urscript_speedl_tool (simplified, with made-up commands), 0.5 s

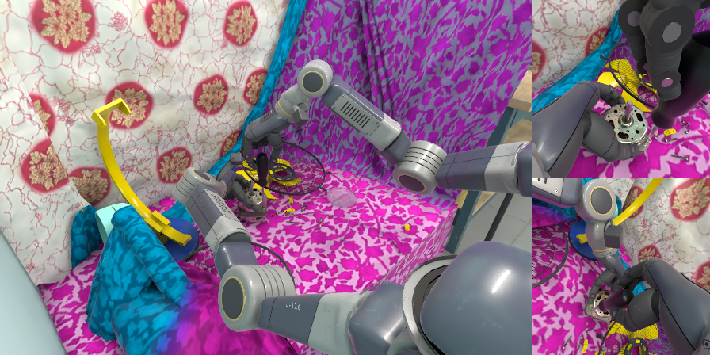R -17 487 724, 0 100 1, -100 0 8, 20, tips 15 30 124, 24 64 125, 6 65 125, -10 42 56, -22 41 51. L -53 615 754, 62 76 18, 28 0 -96, 68, tips 15 -6 125, 24 -88 126, 7 -89 125, -11 -43 56, -22 -42 51. Camera 675, -1 59 81, 100 2 0

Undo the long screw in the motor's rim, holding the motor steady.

right: speedl(in_tool([-0.001, -0.033, 0.002, -0.22, -0.12, -1.73]), a=5)
right: rq_move(242)
right: set_thumb([0.000, 0.000, 0.000])
right: set_index([0.000, 0.000, 0.000])
right: set_middle([0.000, -0.002, 0.000])
right: set_ring([0.001, 0.002, -0.002])
right: set_little([0.000, 0.000, 0.000])
left: speedl(in_tool([0.000, 0.000, 0.000, 0.00, 0.00, 0.00]), a=5)
left: rq_move(113)
left: set_thumb([0.000, 0.000, 0.000])
left: set_index([0.000, 0.000, 0.000])
left: set_middle([0.000, 0.000, 0.000])
left: set_ring([0.000, 0.000, 0.000])
left: set_little([0.000, 0.000, 0.000])
